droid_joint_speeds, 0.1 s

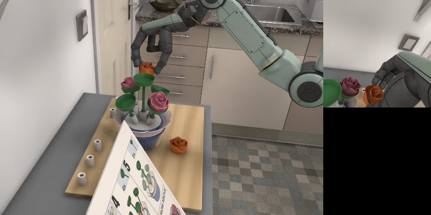R joints 5 17 112 11 -86 15, 676 27 210, 13 30 -95, 98 -18 7, 44, tips 19 23 149, 30 86 150, 8 86 150, -13 49 72. Torso joints 788. Camera 359 838 603, 27 -81 -52, -94 -34 5

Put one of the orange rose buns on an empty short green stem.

[-0.06, -0.54, 0.61, 0.06, 0.13, 0.41, 0.75, 0.000, 0.000, 0.000, -0.007, -0.012, 0.003, 0.000, -0.012, -0.002, 0.000, 0.000, 0.000, 0.001]
